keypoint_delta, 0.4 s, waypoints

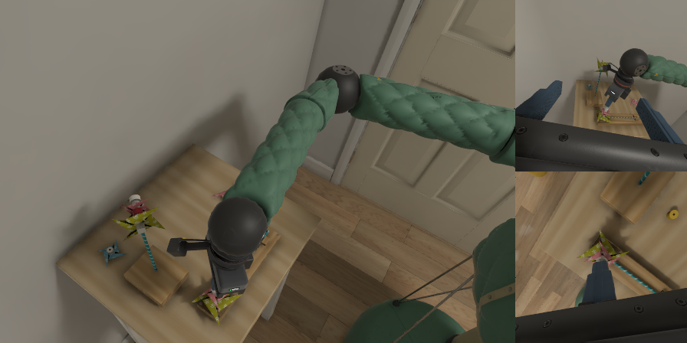R -22 660 251, -15 99 -4, -28 0 96, 0. L 92 441 38, -70 19 69, 71 1 71, 110. Camera 782, 7 78 63, 100 -8 0

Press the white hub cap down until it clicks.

R481505494536502512536502512 L500500500500500500499500500
